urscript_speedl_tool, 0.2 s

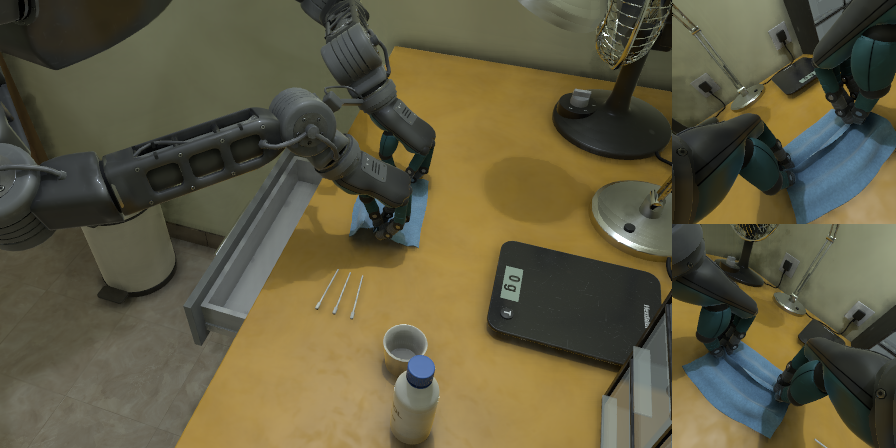R 67 624 628, 3 100 8, 99 -2 -11, 0, tips 15 42 125, 22 49 125, 4 51 126, -13 47 122. L 111 646 739, -1 100 -8, -92 2 39, 0, tips 15 -32 124, 22 -46 124, 4 -44 125, -12 -47 122. Base. Camera 1561, 0 71 70, 100 0 0

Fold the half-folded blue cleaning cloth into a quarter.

speedl(in_tool([0.000, 0.000, 0.000, 0.00, 0.00, 0.00]), a=5) # right
rq_move(255) # right
set_thumb([0.000, 0.000, 0.000]) # right
set_index([0.000, 0.000, 0.000]) # right
set_middle([0.000, 0.000, 0.000]) # right
set_ring([0.000, 0.000, 0.000]) # right
speedl(in_tool([-0.001, -0.001, -0.015, 0.00, 0.00, 0.00]), a=5) # left
rq_move(255) # left
set_thumb([0.000, -0.006, -0.002]) # left
set_index([0.000, 0.000, 0.000]) # left
set_middle([0.000, 0.000, 0.000]) # left
set_ring([0.000, 0.000, 0.000]) # left
set_base([0.000, 0.000, 0.00])
